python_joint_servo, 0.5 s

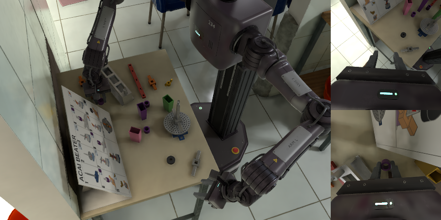R joints 100 20 -126 74 -61 17 -110, 571 -153 53, 0 0 -100, 97 -25 0, 26. L joints 93 90 -94 84 -72 37 -153, 459 461 184, 30 -57 -77, -89 -46 0, 44. Torso joints 723. Base. Camera 775 733 1240, -30 -48 -83, -85 52 0
right.servo_j([1.740, 0.351, -2.192, 1.287, -1.062, 0.301, -1.923])
right.gripper.move(0.026)
left.servo_j([1.616, 1.574, -1.633, 1.465, -1.254, 0.643, -2.670])
left.gripper.move(0.044)
torso.move(0.723)
base.move(0.000, 0.000, 0.000)

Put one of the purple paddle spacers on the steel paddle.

right.servo_j([1.871, 0.347, -2.008, 1.595, -1.227, 0.273, -1.573])
right.gripper.move(0.000)
left.servo_j([1.616, 1.573, -1.633, 1.464, -1.254, 0.643, -2.670])
